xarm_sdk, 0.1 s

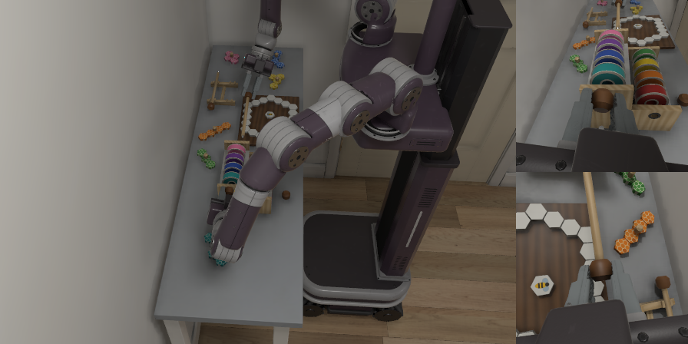R 425 -160 100, 28 59 -76, 94 0 34, 24. L 442 292 131, 10 -93 -34, -97 -1 -25, 24. Base. Camera 310 1069 1106, 5 -66 -75, -100 -7 0
right.set_servo_cartesian([425.1, -160.2, 99.9, 155.7, -33.7, 104.1])
right.set_gripper_position(213)
left.set_servo_cartesian([441.5, 291.6, 131.5, -143.5, -64.7, -123.1])
left.set_gripper_position(216)
base.move(0.0, 0.0, 0.0)

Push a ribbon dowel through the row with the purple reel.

right.set_servo_cartesian([431.0, -153.0, 100.2, 155.8, -33.7, 104.6])
right.set_gripper_position(1)
left.set_servo_cartesian([446.9, 292.9, 133.0, -143.5, -64.8, -123.6])
left.set_gripper_position(4)
base.move(0.0, 0.1, 0.0)
